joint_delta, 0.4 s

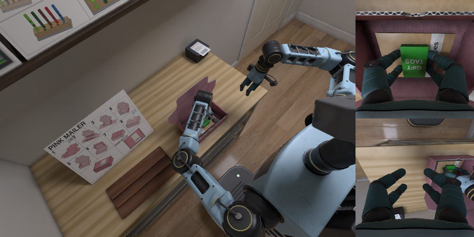R joints 43 76 -38 128 89 -91 -43, 390 -265 1001, 8 17 -98, -1 99 17, 34, tips 19 -25 130, 19 25 131, -19 26 131, -19 -25 131. L joints 60 1 -75 68 57 -90 -29, 476 -44 842, 0 0 -100, 2 100 0, 48, tips 18 31 130, 19 -33 131, -19 -33 131, -19 31 131. Torso joints 719. Base. Camera 177 306 1774, 38 -25 -89, -67 -74 -8

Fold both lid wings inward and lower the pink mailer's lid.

R500500500500500500500501t500500500i500501500m500500500r500501500 L500500500500500500500512t500507501i500495500m500495500r500508500 B500500500
